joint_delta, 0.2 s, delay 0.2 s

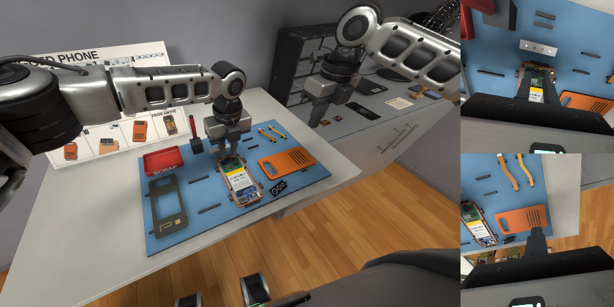R joints 78 67 -64 108 90 -106 30, 408 -328 141, 0 0 -100, 16 -99 0, 0. L joints 93 -7 -100 68 96 -82 -97, 442 -100 54, 0 0 -100, 15 -99 0, 23. Torso joints 389. Base. Head -15 47. Camera 117 -20 411, 65 -17 -74, -26 -97 0

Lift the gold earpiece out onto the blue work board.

R500500500500500500500501 L497499498493496503495500 B500500500 E499500
